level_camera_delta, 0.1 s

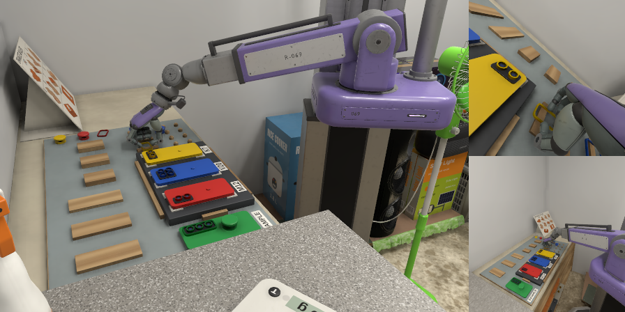R -266 508 1062, 0 100 0, -91 0 -41, 9, tips 17 28 105, 17 68 106, 6 36 86, -8 31 78, -18 32 70. Base. Camera 526, 0 45 89, 100 0 0

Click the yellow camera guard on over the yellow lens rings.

R500499500500500500497t500501499i501496498m501499497r500499496l501499496 B500500500
